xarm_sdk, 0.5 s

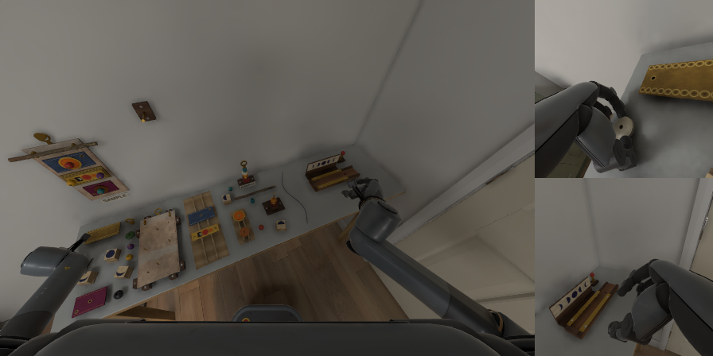R 496 -294 233, 61 22 -76, 47 -87 12, 26, tips 17 17 124, 26 75 125, 6 44 74, -13 40 66. L 321 714 2, 1 -1 -100, -31 -95 0, 15, tips 17 -24 107, 26 -67 108, 6 -44 69, -13 -40 61. Base. Head 0 50. Camera 127 0 729, 64 0 -77, 0 -100 0
right.set_servo_cartesian([496.2, -294.3, 233.3, 171.0, -39.7, 34.0])
right.set_gripper_position(228)
right.move_thumb(16.8, 17.2, 123.6)
right.move_index(26.1, 75.3, 125.1)
right.move_middle(5.6, 43.6, 74.5)
right.move_ring(-13.1, 40.4, 66.4)
left.set_servo_cartesian([321.4, 713.8, 2.3, 179.7, -1.0, -18.2])
left.set_gripper_position(130)
left.move_thumb(17.2, -24.2, 107.5)
left.move_index(25.8, -67.0, 108.2)
left.move_middle(5.6, -44.0, 69.5)
left.move_ring(-13.2, -40.4, 61.2)
base.move(0.0, 0.0, 0.0)
head.move(0.0, 49.9)

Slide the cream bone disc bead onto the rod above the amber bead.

right.set_servo_cartesian([496.1, -294.3, 233.4, 171.0, -39.7, 34.0])
right.set_gripper_position(229)
right.move_thumb(16.8, 17.3, 123.6)
right.move_index(26.1, 75.0, 125.1)
right.move_middle(5.6, 43.7, 74.1)
right.move_ring(-13.2, 40.4, 66.5)
left.set_servo_cartesian([338.2, 667.1, 74.5, 179.9, -0.7, -24.5])
left.set_gripper_position(5)
left.move_thumb(18.3, -29.3, 106.0)
left.move_index(25.8, -61.4, 106.3)
left.move_middle(5.6, -44.0, 65.0)
left.move_ring(-13.3, -41.5, 57.7)
head.move(0.1, 49.8)
